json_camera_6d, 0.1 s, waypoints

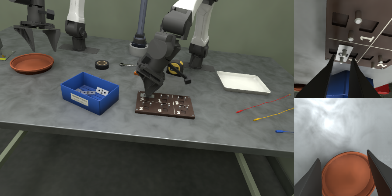R -378 -184 739, -8 96 28, -60 17 -78, 75. L 7 -22 720, -58 65 48, -3 58 -82, 28. Camera 1228, 11 -81 -58
{"right": {"position": [-0.378, -0.184, 0.739], "rotation": [0.793, 0.231, -0.564, -0.604, 0.175, -0.777], "gripper": 0.075}, "left": {"position": [0.007, -0.022, 0.720], "rotation": [0.811, 0.494, 0.313, -0.035, 0.575, -0.817], "gripper": 0.028}}

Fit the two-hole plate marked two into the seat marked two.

{"right": {"position": [-0.378, -0.184, 0.739], "rotation": [0.793, 0.231, -0.564, -0.604, 0.175, -0.777], "gripper": 0.075}, "left": {"position": [0.005, -0.016, 0.726], "rotation": [0.812, 0.494, 0.313, -0.035, 0.576, -0.817], "gripper": 0.028}}
